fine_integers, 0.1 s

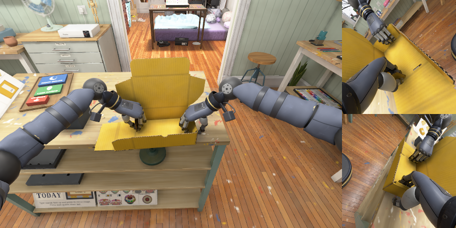R 559 -101 28, 3 -3 -100, 8 100 -3, 33, tips 15 24 124, 21 70 126, 4 74 125, -12 78 122, -27 78 109. L 597 132 18, 12 -1 -99, -2 100 -2, 0, tips 16 -42 122, 21 -53 125, 4 -52 124, -12 -51 121, -27 -50 109. Base. Head -1 42. Camera 129 -3 505, 75 -1 -67, -2 -100 0
55871,-10109,2800,1299,31103,-486,3298,1522,2403,12429,2129,6970,12590,418,7433,12536,-1205,7789,12189,-2728,7815,10931,59661,13214,1850,-337,30246,-211,0,1570,-4177,12235,2135,-5329,12549,384,-5229,12360,-1239,-5103,12148,-2697,-4996,10904,0,0,0,-189,7315

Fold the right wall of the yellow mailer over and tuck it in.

56409,-10006,2589,137,31420,-668,2903,1523,2805,12429,2109,6898,12561,415,7427,12527,-1207,7771,12186,-2732,7808,10934,59309,13808,-751,-367,30568,116,0,2150,-7890,9887,1860,-2948,11311,479,-4192,11857,-1165,-4588,11903,-2745,-4866,10861,10,0,1,-181,7314
